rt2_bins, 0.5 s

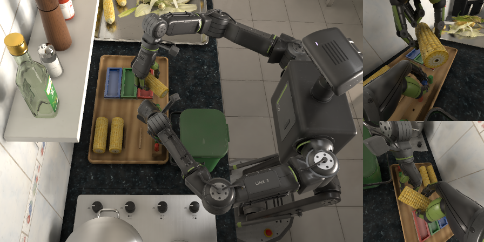R 562 -143 202, -26 -16 -95, 66 69 -30, 38, tips 17 26 124, 24 79 125, 7 79 125, -10 43 56, -22 42 51. L 539 -82 91, -32 -42 -85, -79 61 0, 8, tips 16 -35 124, 24 -56 125, 6 -59 125, -10 -40 61, -21 -40 55. Base. Camera 520 642 1227, -6 -51 -86, -100 -1 7

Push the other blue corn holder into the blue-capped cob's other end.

0 131 136 120 158 159 70 193 129 128 128 128 128 128 128 128 128 128 128 128 128 128 128 145 152 176 78 150 132 255 127 128 128 128 129 128 128 128 128 128 128 126 127 128 126 128 128 128
